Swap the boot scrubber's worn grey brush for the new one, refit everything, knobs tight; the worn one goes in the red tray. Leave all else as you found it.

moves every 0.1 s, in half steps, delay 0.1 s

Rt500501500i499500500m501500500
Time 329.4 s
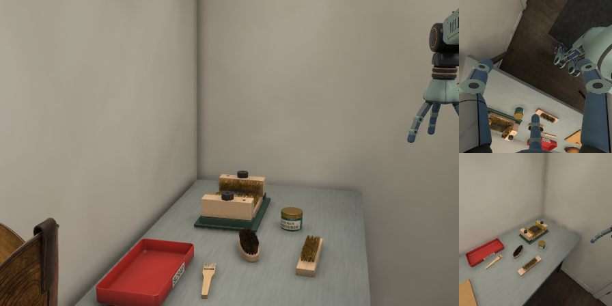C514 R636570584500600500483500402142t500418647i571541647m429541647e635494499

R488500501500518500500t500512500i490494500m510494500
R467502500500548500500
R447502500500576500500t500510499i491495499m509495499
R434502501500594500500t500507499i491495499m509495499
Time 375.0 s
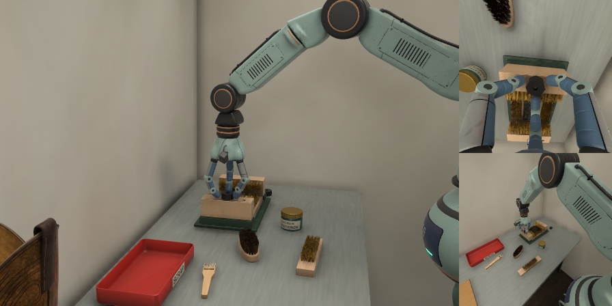C514 R499608579500600500427500568041t500472646i524514646m476514647e566496553

R500500500500616500500
R500500500500618500500
R500500500500618500500
R500500500500618500500
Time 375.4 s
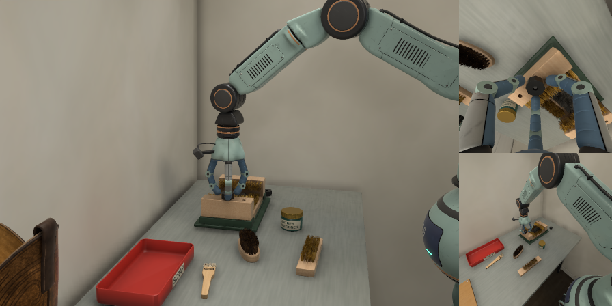C514 R499608579500600500507500600041t500472646i524514646m476514647e566496553

R500500500500620500500
R500500500500620500500
R500498500500618500500
R500498500502618500500
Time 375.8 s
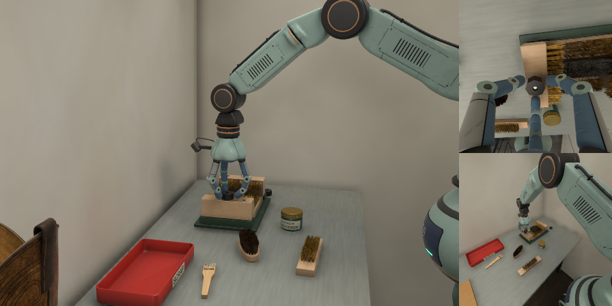C514 R499608579500600499582500558041t500472646i524514646m476514647e566496553

R500500500502610500500
R500502500500570500500
R500500500500526500500
R500500500500504500500
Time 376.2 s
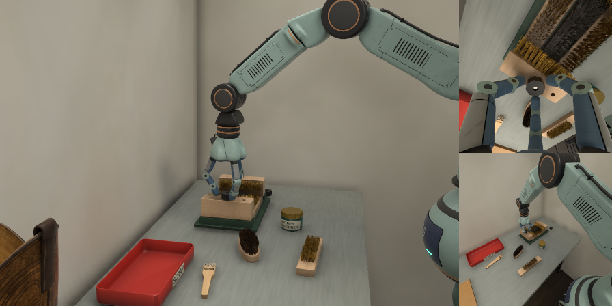C514 R499608579500600500599500488041t500472646i524514646m476514647e566496553

hold
Rt500504500i496498500m505497500
hold
R500500500500498500500t500504500i496498500
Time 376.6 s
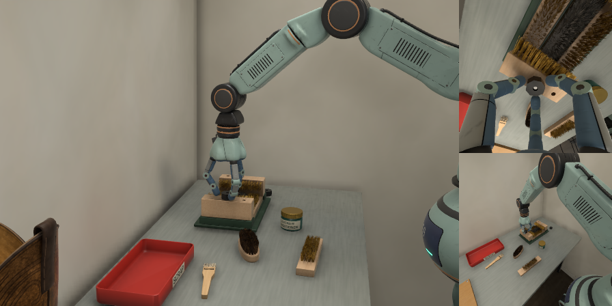C514 R499608579500600500599500486037t500474646i523513646m478513647e566496553

R500500500500496500500t500504500i496497500m505497500
R500500500500488500500t500504500i496497500m501500499
R500500500500450500500t500499500i496497500
R500502500500406500500t500502499i497498499m505497498
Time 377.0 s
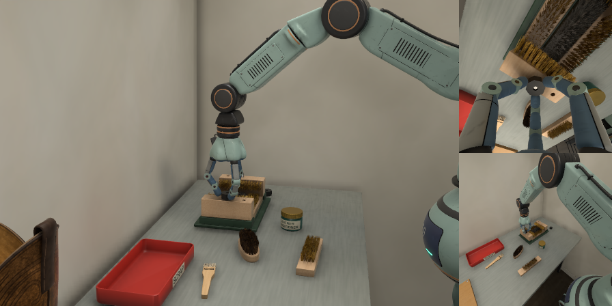C514 R499608579500600500600500495030t500477647i519511647m479512647e566496553

R500502500500384500500t500506498i493495496m511494496
R500500500500380500500t500511496i488492493m516492493
R500500500500384500500i487492493m516492493
R500500500500382500500
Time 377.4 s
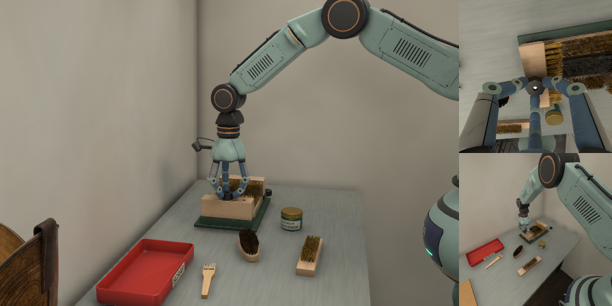C514 R500608579500600500570500571027t500478646i518511646m481510646e566496553

R500500500500382500500m515493493
R500500500500382500500
R500500500500380500500
R500498500500380500500
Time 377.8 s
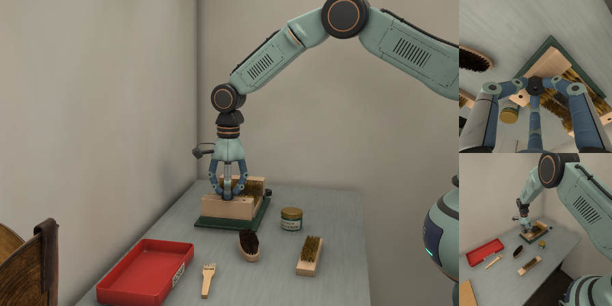C514 R499608579500600500489500599027t500478646i518511646m481510646e566496553

R500498500500380500500
R500500500500382500500
R500500500500380500500
R500498500500382500500
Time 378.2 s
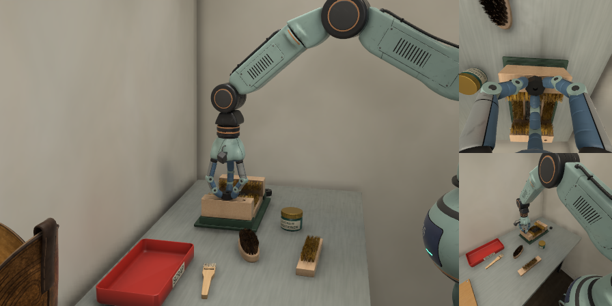C514 R499608579500600500416500554027t500478646i518511646m481510646e566496553

R500498500500380500500
R500500500500382500500
R500500500500380500500m516494493
R500498500500382500500
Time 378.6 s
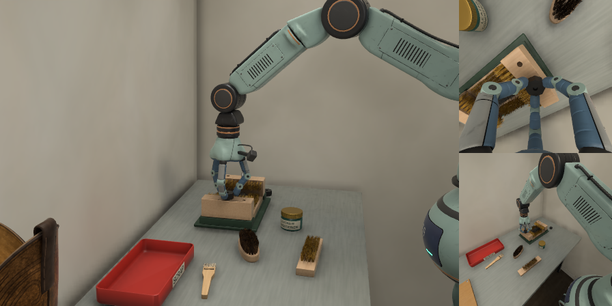C514 R499608579500600500405500469027t500478646i518511646m481510646e566496553

R500498500500380500500
R500500500500382500500
R502500500500380500500
R502498501500380500500
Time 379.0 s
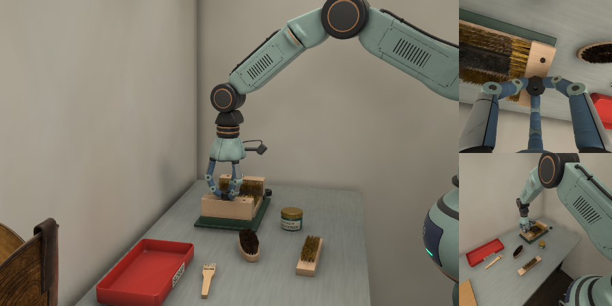C514 R499608579500600500476500403027t500478646i518511646m481511646e566496553

R500498502500382500500
R500500500500380502500
R500500500500382502500
R500498502500388500500
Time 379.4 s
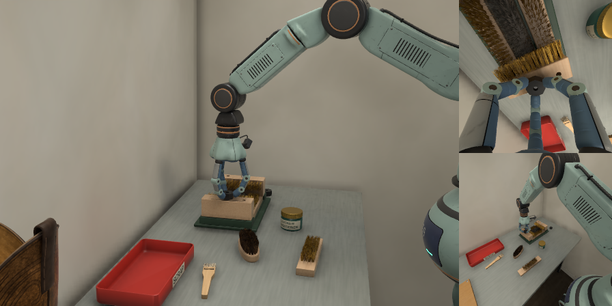C514 R499608579499600500550500414027t500478646i518511646m481511646e566496553

R500500502500430500500
hold
hold
R500500502500500500500
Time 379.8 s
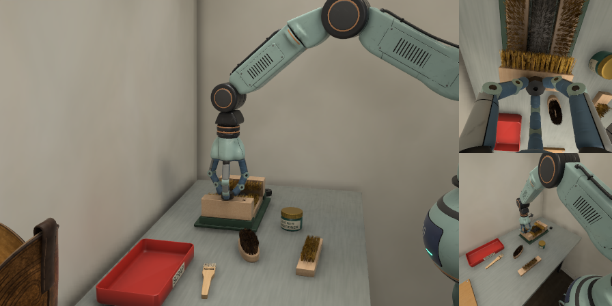C514 R499608579500600499581500442027t500478646i518511646m481511646e566496553

hold
hold
Rt500507497i490494496m513495495
R500500502502504500500t500502499i497498499m504498499
Rt500499500i501501500m499500500
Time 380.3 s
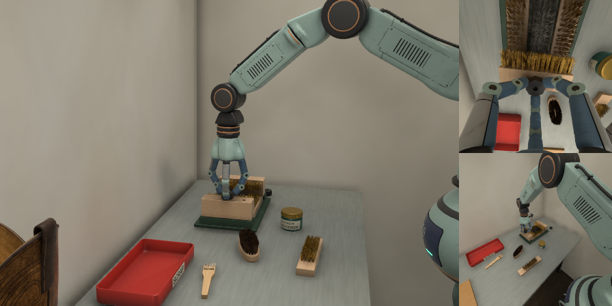C514 R499608579500600500581500442028t500478646i518511646m481511647e566496553

R500500500500512500500t500497500i503501500m497501500
R500500502500552500500t500495500i504502500m496502500
R500500502500594500500
R500500500500616500500i503502500m497502500
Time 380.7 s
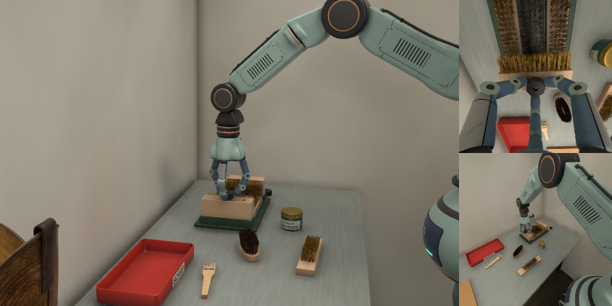C514 R499608579500600500563500422035t500474646i522513647m477512647e566496553

R500500498500618500500i502501500
R500500498500618500500
R500500500500620500500t500499501
R500500500500618500500i501500500
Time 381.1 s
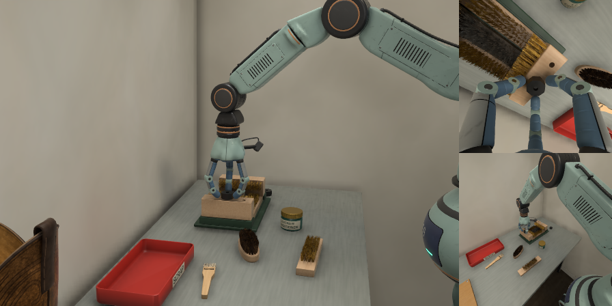C514 R499608579500600500479500402040t500473646i524514647m475514647e566496553

R500500500500618500500t500499500
R500500500498620500500
R500500500498618500500
R500500500500618500500
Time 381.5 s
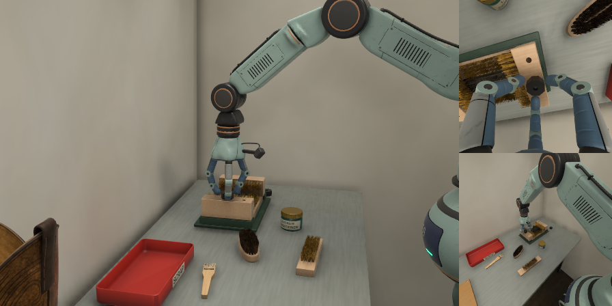C514 R499608579499600500411499455041t500471646i525514647m475514647e566496553

R500500500500618500500
R500500500500616500500
R500500500500616500500
R500500500500620500500
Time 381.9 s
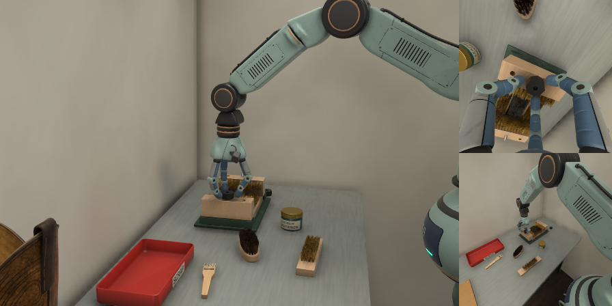C514 R499608579500600500408500540041t500471646i525514647m475514647e566496553

R500500500498620500500
R500500500498620500500
R500500500500618500500
R500500500500618500500
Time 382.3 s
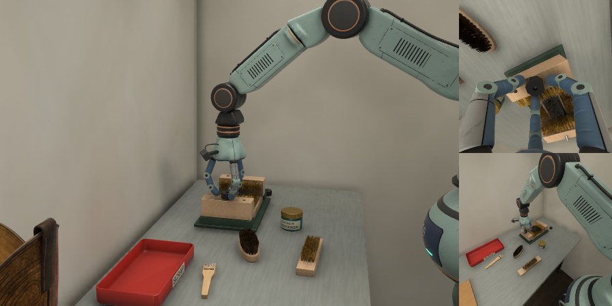C514 R499608579500600500474500597041t500471646i525514647m475514647e566496553

R500500500500618500500
R500500500500618500500
R500500500500618500500
R500500500500618500500
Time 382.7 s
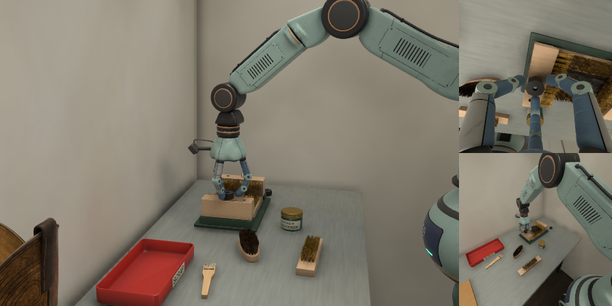C514 R499608579500600500559500581041t500471646i525514647m475514647e566496553

R500500500500618500500
R500500500500618500500
R500500500500610500500
R500500500500568500500
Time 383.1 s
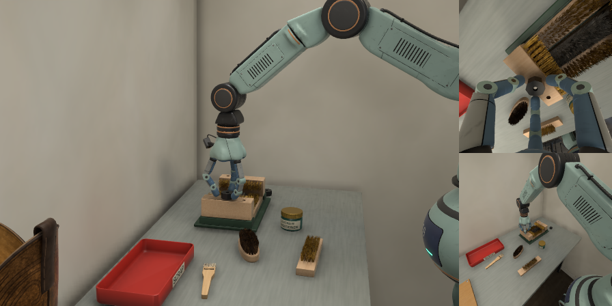C514 R499608579500600500600500507041t500471646i525514647m475514647e566496553

R500500500500526500500
hold
hold
R500500500500498500500t500504500i495497500m505497500
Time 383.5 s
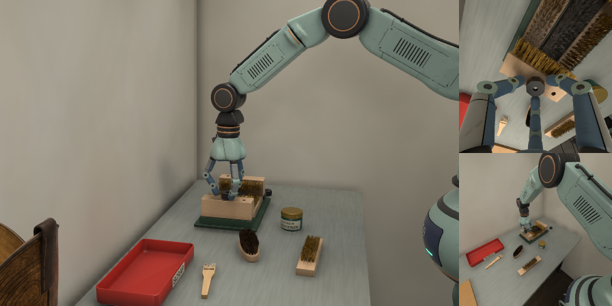C514 R499608579500600500599500485041t500471646i525514647m475514647e566496553

R500500500500496500500
Rt500504500m505497500
R500500500500490500500t500504501i495497500m506497500
R500500500500450500500t500504501i495497500m501500500
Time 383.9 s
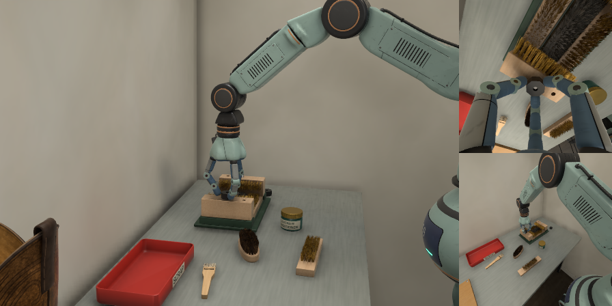C514 R499608579500600500599500488032t500476646i520512647m479511647e566496553

R500500500500406500500t500505500i499500500m501500499
R500500500500384500500t500504498i495497497m508497497
R502502500500380500500t500508496i490493494m514493494
R502500500500382500500t500511494i486490492m518491492
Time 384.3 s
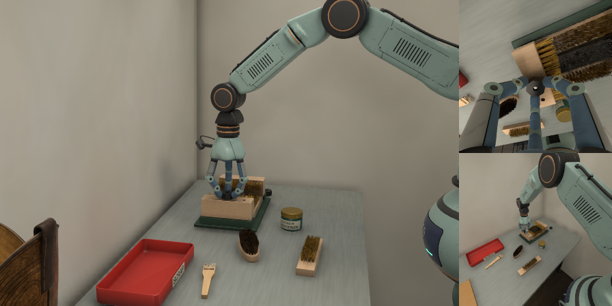C514 R499608579500600500585500553029t500477647i519511647m480511647e566496553

R500500500500380500500i486492493m516492492
R500500500500382500500m515493493
R500498502500380500500
R500498502500382500500
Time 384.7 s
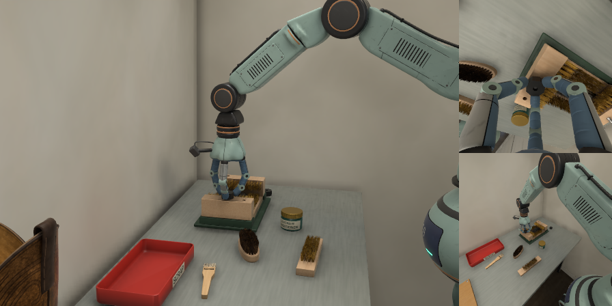C514 R499608579500600500512500599027t500478646i519510646m482510647e566496553

R500498502500380500500
R500498500500382500500
R500498500500382500500
R500498502500380500500
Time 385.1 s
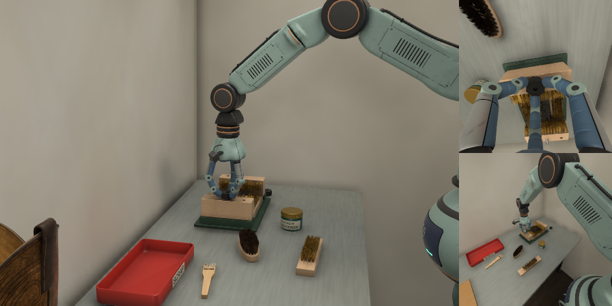C514 R499608579500600500423500564027t500478646i519510646m482510647e566496553

R500498502500380500500
R500498502500382500500
R500498502500382500500
R500498502500382500500
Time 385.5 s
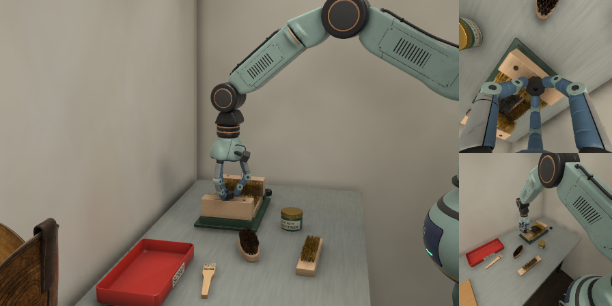C514 R499608579500600500402500480027t500478646i519510646m482510647e566496553

R500498502500380500500
R500498500500382500500
R500498500500380500500
R500498500500380500500
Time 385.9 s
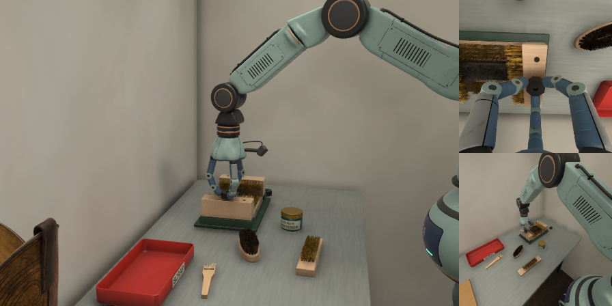C514 R499608579500600500455500411027t500478646i519510646m482510647e566496553

R500498502500382500500
R500498502500380500500
R500498500500382500500
R500498500500382502500
